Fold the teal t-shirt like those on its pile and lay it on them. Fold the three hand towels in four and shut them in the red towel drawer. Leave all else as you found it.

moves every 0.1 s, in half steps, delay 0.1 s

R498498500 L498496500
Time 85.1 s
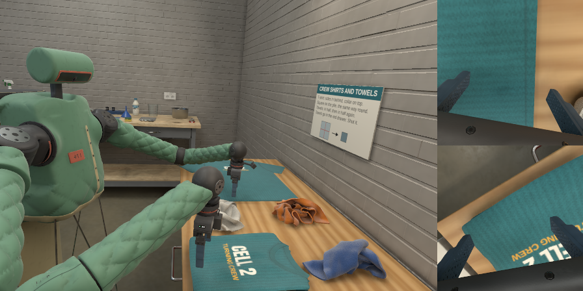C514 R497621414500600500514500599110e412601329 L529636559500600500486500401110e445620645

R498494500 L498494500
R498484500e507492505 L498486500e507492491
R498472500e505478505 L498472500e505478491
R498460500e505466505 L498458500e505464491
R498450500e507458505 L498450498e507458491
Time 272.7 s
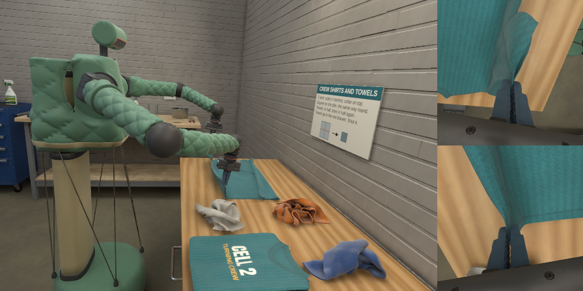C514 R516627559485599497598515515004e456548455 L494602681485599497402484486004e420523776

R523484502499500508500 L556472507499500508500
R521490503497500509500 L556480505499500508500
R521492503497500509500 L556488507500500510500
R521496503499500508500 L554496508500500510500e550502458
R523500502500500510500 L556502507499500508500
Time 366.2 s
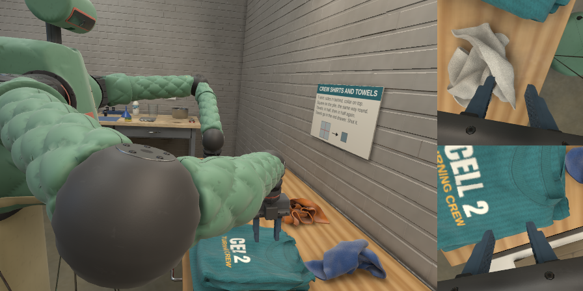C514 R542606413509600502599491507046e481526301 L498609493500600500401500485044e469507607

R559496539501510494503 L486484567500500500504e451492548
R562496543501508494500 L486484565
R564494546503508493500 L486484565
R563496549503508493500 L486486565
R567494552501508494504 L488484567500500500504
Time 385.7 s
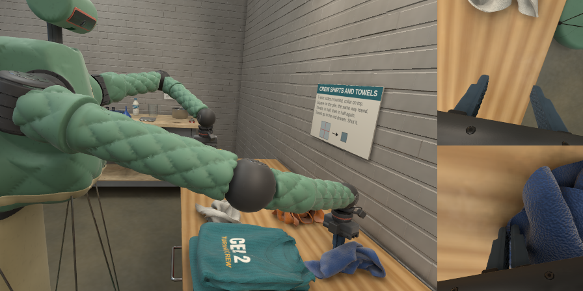C514 R616642454504600494548493413005e518552382 L489598552500600500401500485060e412504645

R490448504
R490446504
R491448506
R490452504
R492454503
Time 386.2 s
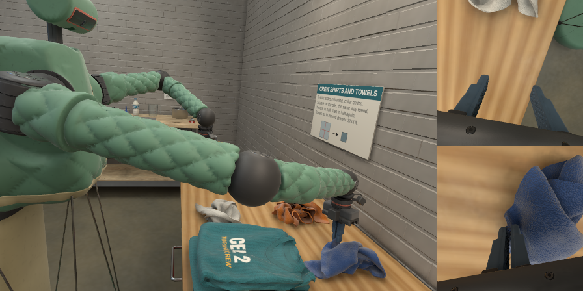C514 R614630456504600494548493413005e518546377 L488598552500600500401500485060e411504645

R496470501
hold
hold
hold
R497466496500496498500
R497436496501490496500
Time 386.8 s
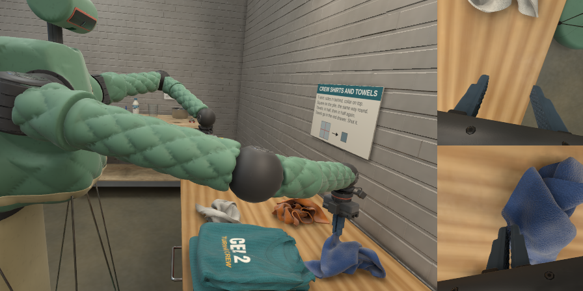C514 R614625456504600494548493413005e519543376 L489598552500600500401500485060e412504645

R499418496501488494500
R497420496501488494500
R497422496501488496500
R497424496503488495500
R498426498503488495500
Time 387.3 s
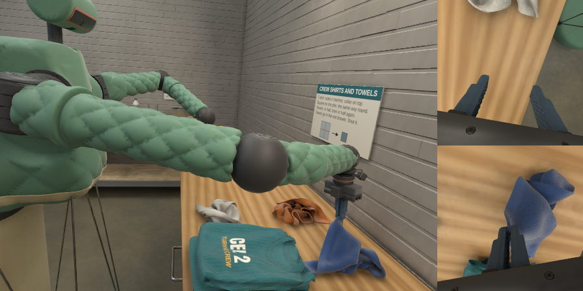C514 R614607456509599495556491417005e519534369 L488598552500600500401500485060e411504645

R497424496501488494500
R496424499501486494500
R494426499503488495500
R493426497503488495500
R493430497501488494500
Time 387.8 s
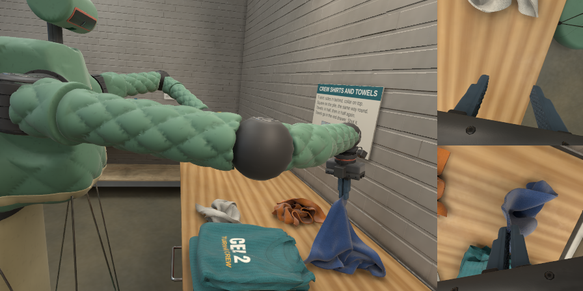C514 R613588456514599499564490424005e518526363 L488598552500600500401500485060e411504645

R495428497501488494500
R494428499501488496500
R493428497501488496500e501470506
R493428497501488494500
R493428497501486494500
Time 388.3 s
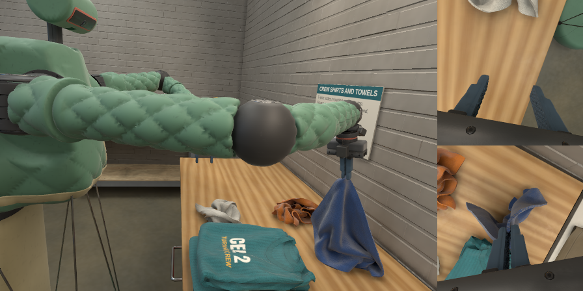C514 R612571456519598502572487431005e517517359 L489598552500600500401500485060e411505645

R490426502499482492500
R488428502497482492500
R486428504494482491500
R485426505494484491500
R481426507494484491500
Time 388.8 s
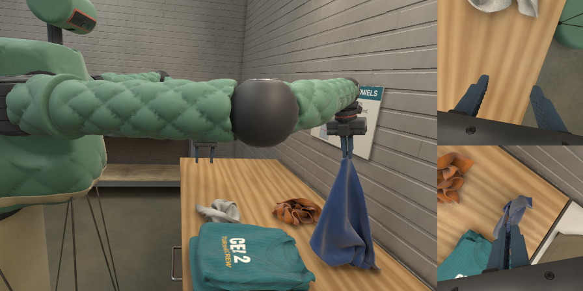C514 R610553457526597503580481443005e516509356 L488598552500600500401500485060e411505645

R479430507495484493500
R477428510497482492500
R475430510497482492500
R476428512497482492500
R472430515495482493500
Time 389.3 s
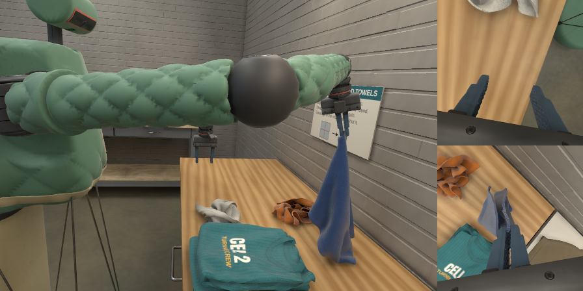C514 R605534459532595503586472456005e514500355 L488598552500600500401500485060e411505645

R472432515494484491500
R472432515494484491500
R472438513497482492500
R472438513497482492500e497472509
R470442513497484492500
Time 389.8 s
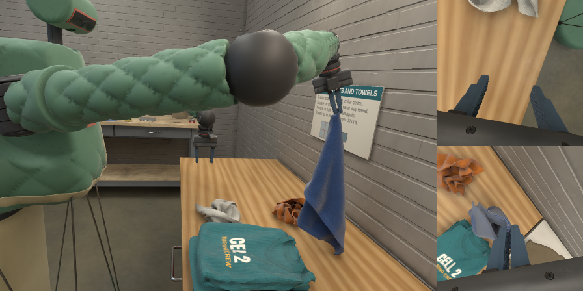C514 R599518464539592505589464472005e512492354 L488598552500600500401500485060e411505645

R468440515495484493500
R466448516493484493500
R466446516493486493500
R464446516495486495500
R460450517495486495500
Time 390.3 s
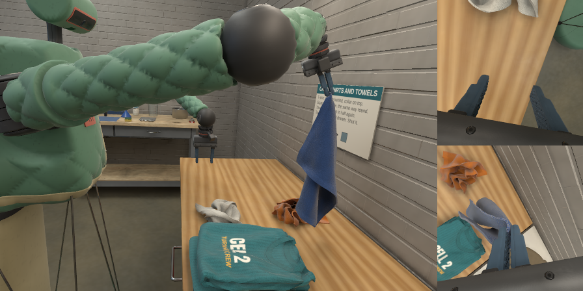C514 R591504468544590506589457486005e511484355 L488598552500600500401500485060e412505645

R462454514493486495500
R475472508495492497500
hold
hold
hold
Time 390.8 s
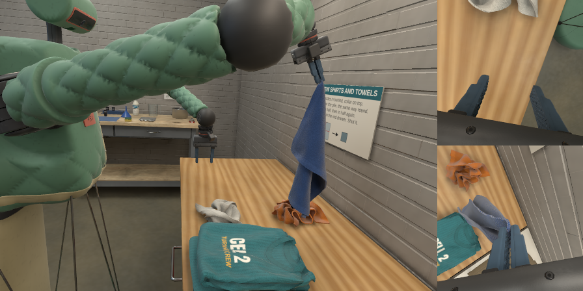C514 R584495472546588507589454496005e509479356 L488598552500600500401500485060e412504645

hold
hold
R493494497
R495494495
hold
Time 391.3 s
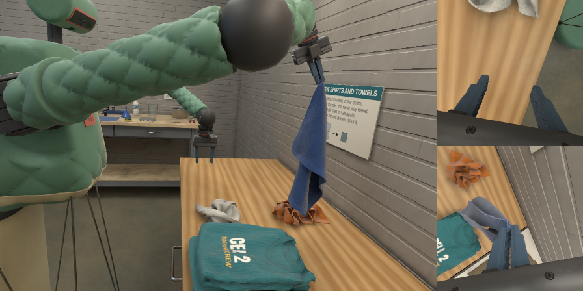C514 R584495472546588507589454496005e509479356 L488598552500600500401500485060e412505645

hold
hold
hold
hold
hold
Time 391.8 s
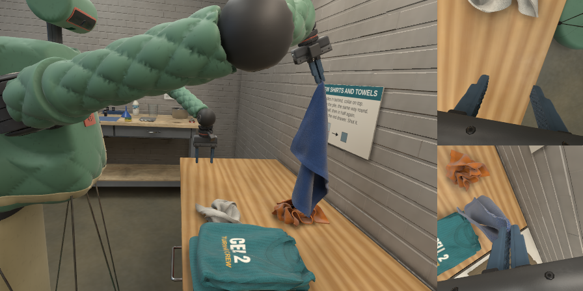C514 R584495472546588507589454496005e509479355 L489598552500600500401500485060e412504645

hold
hold
hold
hold
hold
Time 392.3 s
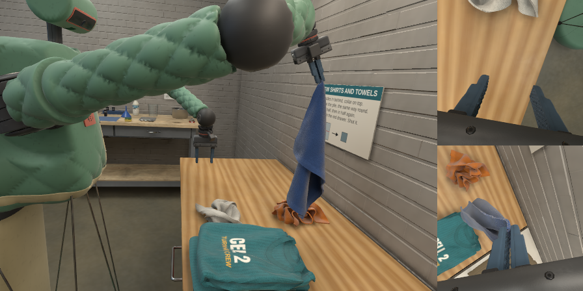C514 R584495472546588507589454496005e509479355 L488598552500600500401500485060e412504645

hold
hold
hold
hold
hold
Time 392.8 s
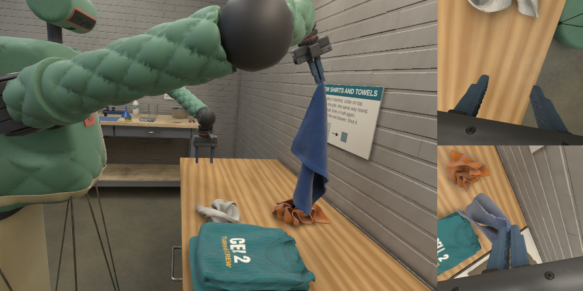C514 R584495472546588507589454496005e509479355 L488598552500600500401500485060e412504645

hold
hold
hold
hold
hold
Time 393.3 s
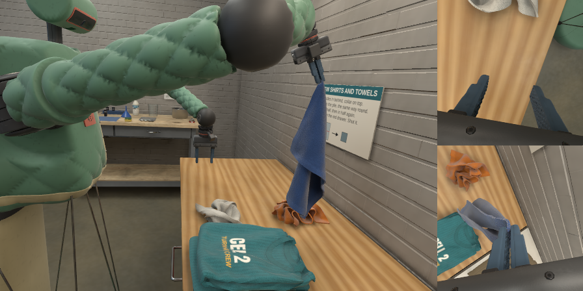C514 R584495472546588507589454496005e509479355 L488598552500600500401500485060e412504645

hold
hold
hold
hold
hold
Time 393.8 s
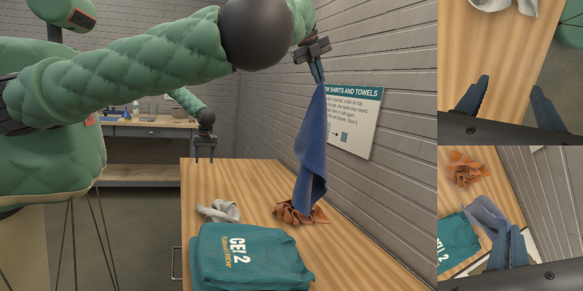C514 R584495472546588507589454496005e509479355 L488598552500600500401500485060e412504645

hold
hold
hold
hold
hold
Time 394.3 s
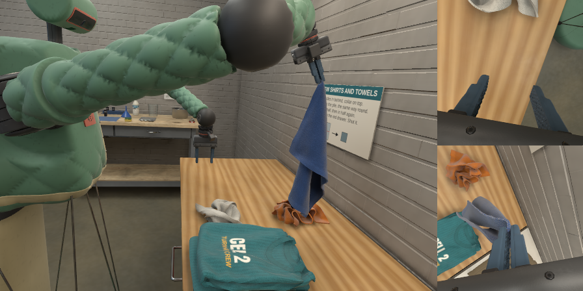C514 R584495472546588507589454496005e509479355 L488598552500600500401500485060e412504645

hold
hold
hold
hold
hold
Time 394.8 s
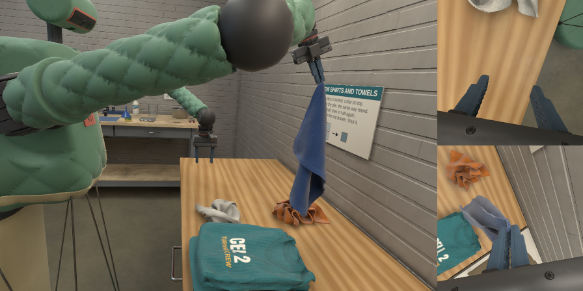C514 R584495472546588507589454496005e509479355 L488598552500600500401500485060e412504645

hold
hold
hold
hold
hold
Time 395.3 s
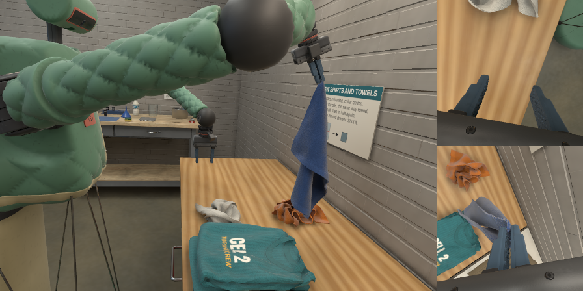C514 R584495472546588507589454496005e509479355 L488598552500600500401500485060e412504645

hold
hold
hold
hold
hold
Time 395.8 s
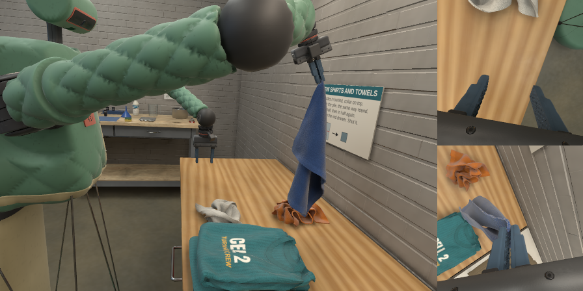C514 R584495472546588507589454496005e509479355 L488598552500600500401500485060e412504645

hold
hold
hold
hold
hold
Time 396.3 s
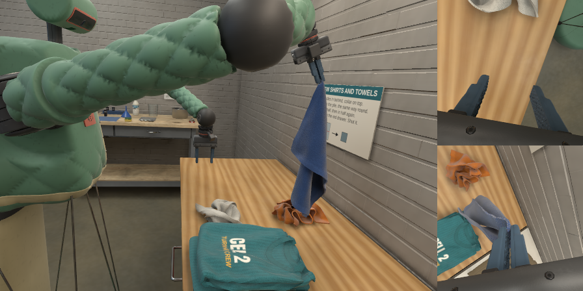C514 R584495472546588507589454496005e509479355 L488598552500600500401500485060e412504645

hold
hold
hold
hold
hold
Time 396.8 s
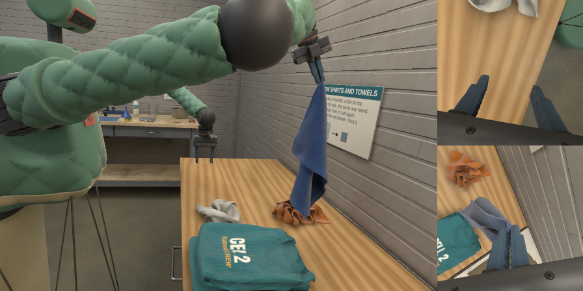C514 R584495472546588507589454496005e509479355 L488598552500600500401500485060e412504645

hold
hold
hold
hold
hold
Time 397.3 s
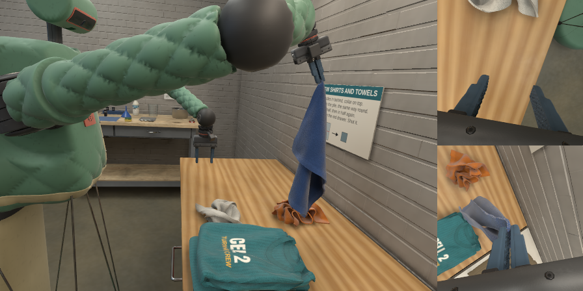C514 R584495472546588507589454496005e509479355 L488598552500600500401500485060e412504645

hold
hold
hold
hold
hold
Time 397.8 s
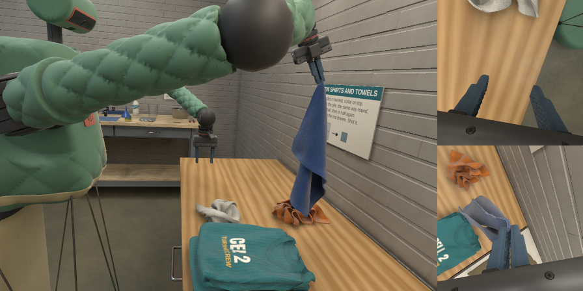C514 R584495472546588507589454496005e509479355 L488598552500600500401500485060e412504645

hold
hold
hold
hold
hold
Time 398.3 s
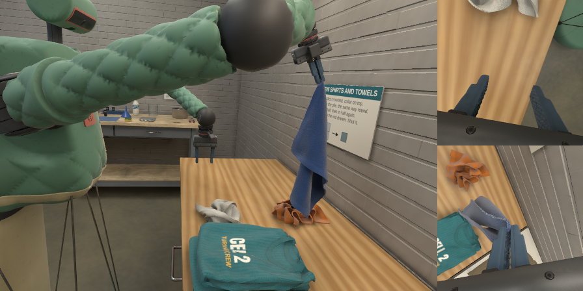C514 R584495472546588507589454496005e509479355 L488598552500600500401500485060e412504645

R485486496496488501500 L503496483489498498503
R475474494490478502500 L509496468477496494497
R468468493486474502500 L510494462470496491500
R468470493486474504500 L510492464472494488493
R468472493486472504500 L512492464470494489500
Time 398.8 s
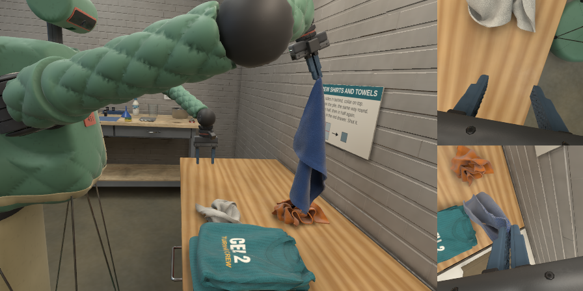C514 R580492471545589507589455509005e508477355 L490598547504599487402502483057e409507646

R470476493488474504500 L514494461470494491500
R470478493488474504500 L514494461470494491500
R470482493486474504500 L512494462470494489497e494516501
R468486491486474504500 L513490466472494488507
R467488493486474504500 L510490464470494489500
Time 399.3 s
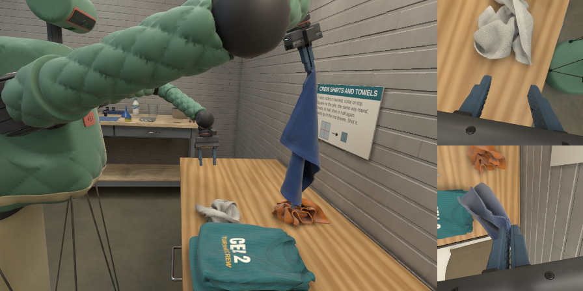C514 R573486470540592506585461535004e507474354 L494597538514592463403505476053e404512648

R466492491488474504500 L510492464470496491500
R466496491490474504500 L512490464470496491497
R468498489493474505500 L512490464472494490500
R468498489493474505500 L512490462472494488496
R468496487492476503500 L510490464470494489506
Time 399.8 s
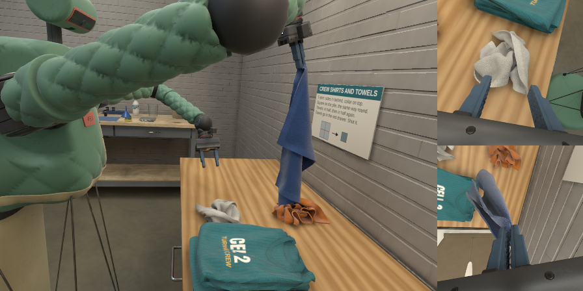C514 R565485469535593506575468558004e506473351 L498595529524577441405507470053e401517649

R465496485490476504500 L510490464470494491500
R465496483490474504500e497500492 L511490466470494491500
R465496483491474506500 L510490464470496489497
R465498481493474505500 L511488466470496489507
R465498481492474503500 L513488466472494490505
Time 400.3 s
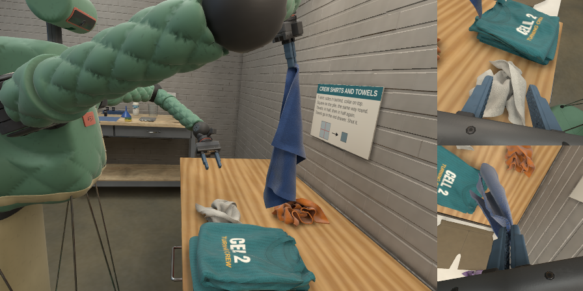C514 R557485466530595506561476576004e504473347 L501593520533557425407506464049e400524649

R466498479492474503500 L513488466472494490500
R466496479490476504500 L511488466472494490500e503568493
R469496481492480503500 L508490472474494490500e501566492
R471496484494482503500 L506490477478496491500
R475496484494484503500 L507490479481496493497
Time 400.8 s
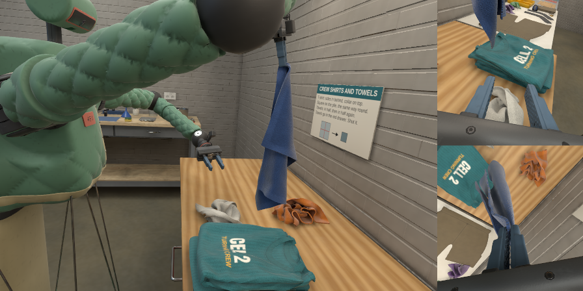C514 R549485461526596505543483589004e502474343 L505591513541534415409504458044e399537648

R477498483494484503500e497498496 L504490477481496493500
R477498483494484503500e491488493 L505492479481496493500
R475496482494482503500e486482490 L506492477481496493500e495582481
R473496482494482503500e491488491 L506490477481496493500
R473496480494482503500 L508488476479496493500
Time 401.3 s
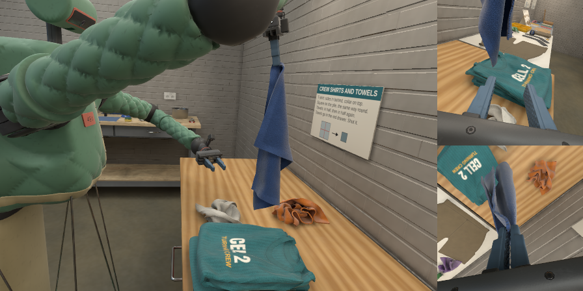C514 R543485458523597504530489595004e499471339 L507589508545517412411502455041e396555645

R475498482494482503500 L507492479481496493503
R484498486 L504494487487498496500
R493498493498496502500 L501496494495498497496
hold
hold
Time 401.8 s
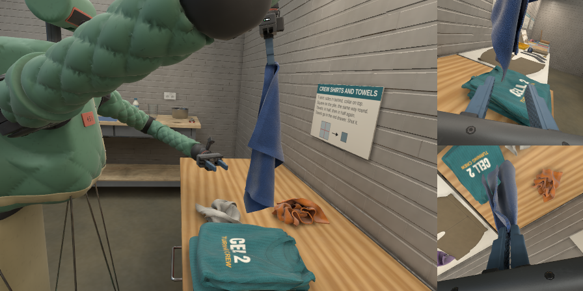C514 R539485455521598503519493598004e498471336 L508588504548504412412500452044e392571640

hold
hold
hold
hold
L497496496
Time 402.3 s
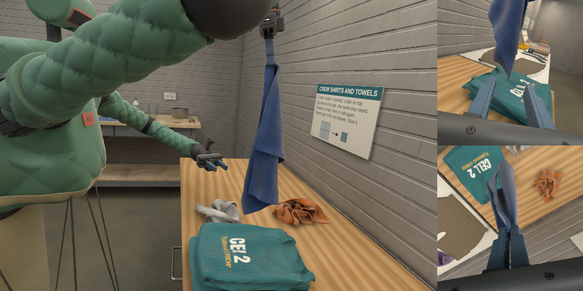C514 R539485455520598503519493598004e498471337 L508588504548503412412500452040e392571640

L497496494
hold
hold
hold
hold
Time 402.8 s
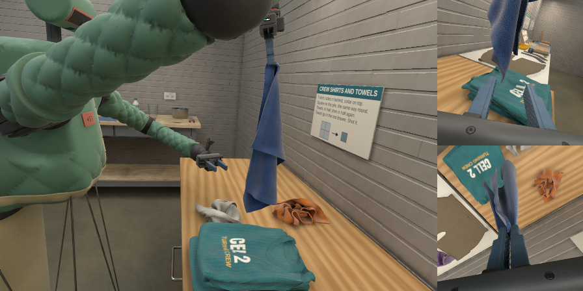C514 R539485455520598503519493598004e498471337 L508588504548503412412500452040e393572640

B500501500
B500506500
B500511500
B500517499
B501522499
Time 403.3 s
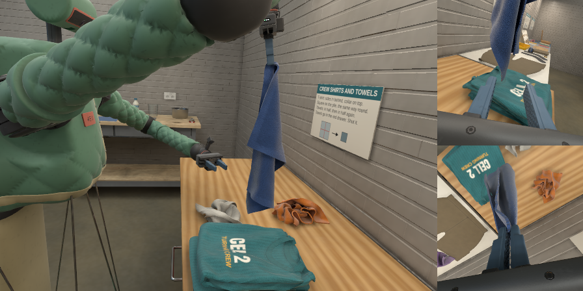C514 R538485456520598503519493598004e497471339 L508588505548504412412500452040e392571642

B501528499
R497496505 B500533500
B500537500
B501541499
B501546499
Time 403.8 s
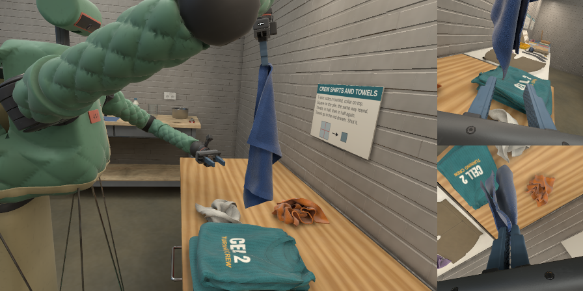C514 R536485471520598503519493598004e495470354 L506588520548504412412500452040e390572657

B501550499
B501553500
B501556500
B501558499
B501560499
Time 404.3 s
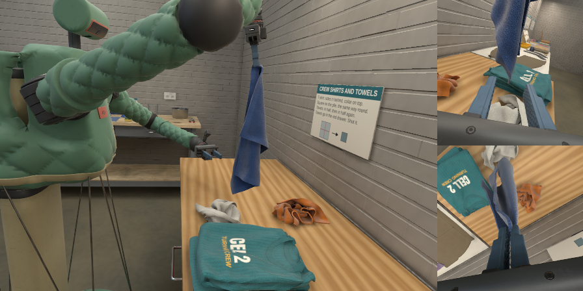C514 R532485497520598503520493598004e491470379 L502588546548504412412500452040e387571683

B501561499
B501563499
B501562499
B501562499
B501561499
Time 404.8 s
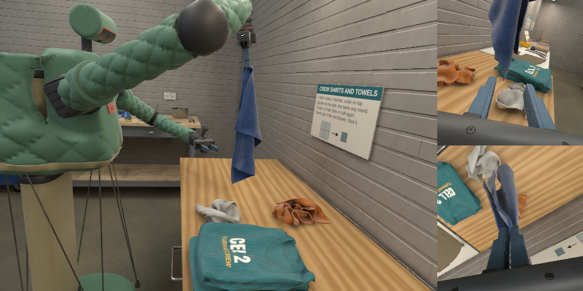C514 R528485528520598503520493598004e486470410 L498588577547503412412500453040e383571714

B501559499
B501557499
B501555499
B501553500
B501550500
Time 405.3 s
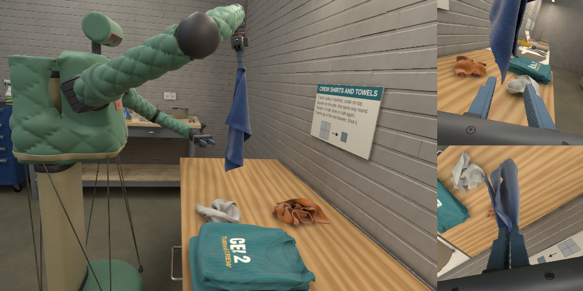C514 R524485557520598503520493598004e481471439 L494588606547503412412500453040e380571744

B501547499
B500541499
B500537499
L497496494 B501532500
B501528500
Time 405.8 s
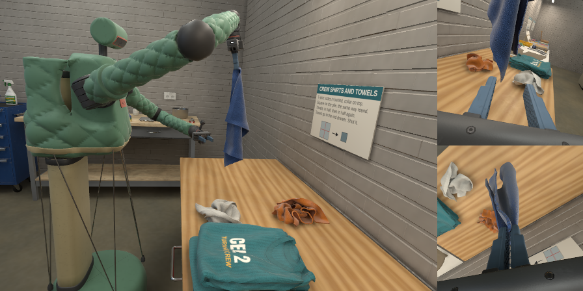C514 R520485580520598502520493598004e478471462 L491588629547503412412500453040e378571767

B500522499
B500517499
B500512500
hold
hold
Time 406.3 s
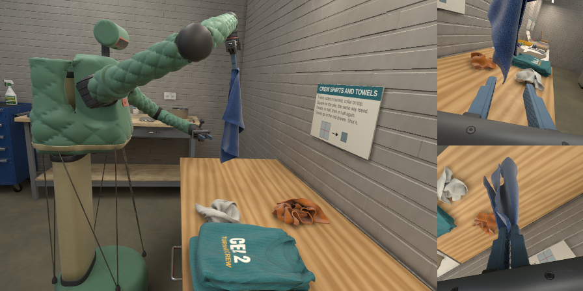C514 R519485591520598502521493598004e476471472 L489588640547503412412500453040e376571778

hold
hold
hold
hold
hold
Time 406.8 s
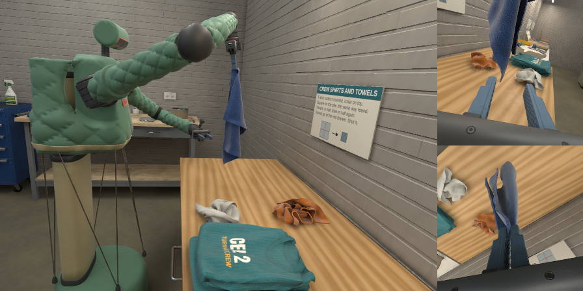C514 R519485590520598503521493598004e476471473 L489588640547504412412500453040e376571778

hold
hold
R499498492
hold
hold
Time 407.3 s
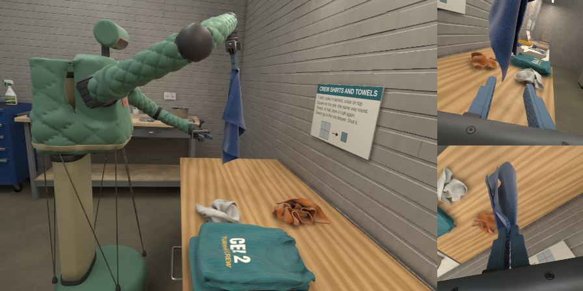C514 R519485590520598503521493598004e476471473 L489588640547504412412500453040e376571778

hold
hold
hold
hold
hold
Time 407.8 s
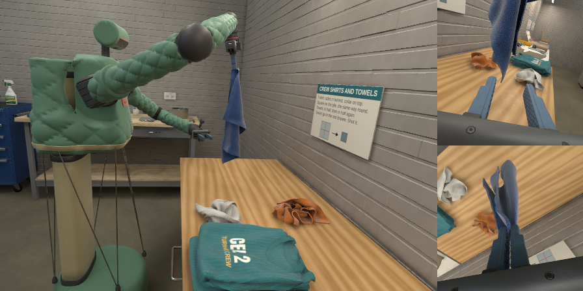C514 R519485591520598503521493598004e476471473 L489588640547503412412500453040e376571778

hold
hold
hold
hold
hold
